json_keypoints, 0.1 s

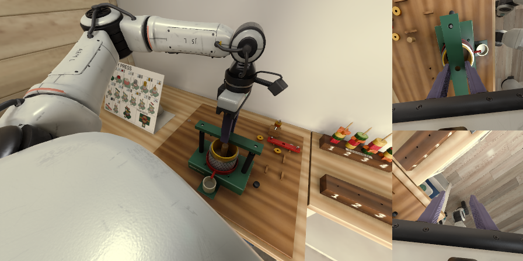R 490 -279 205, 0 0 -100, -50 -87 0, 60. L 420 218 215, 0 0 -100, -97 -25 0, 36. Base. Head 46 45. Camera 127 59 550, 49 51 -71, 72 -69 0
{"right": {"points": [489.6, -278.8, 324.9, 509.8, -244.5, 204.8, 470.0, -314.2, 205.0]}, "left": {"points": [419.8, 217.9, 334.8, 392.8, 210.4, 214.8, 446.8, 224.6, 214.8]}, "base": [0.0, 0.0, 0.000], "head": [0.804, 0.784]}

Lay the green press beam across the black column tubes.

{"right": {"points": [489.4, -278.7, 325.1, 509.6, -244.4, 205.0, 469.8, -314.0, 205.2]}, "left": {"points": [419.6, 217.9, 330.2, 399.5, 212.2, 210.2, 440.1, 222.8, 210.2]}, "head": [0.803, 0.782]}
